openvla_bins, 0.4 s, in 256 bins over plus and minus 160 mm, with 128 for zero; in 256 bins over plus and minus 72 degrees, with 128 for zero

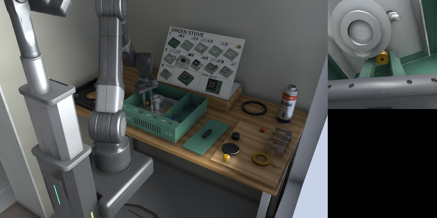R -87 -39 1505, 1 84 55, -78 35 -52, 28. Base. Camera 829, -1 -84 -55

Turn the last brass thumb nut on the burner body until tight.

128 128 128 127 59 83 64 128 128 128
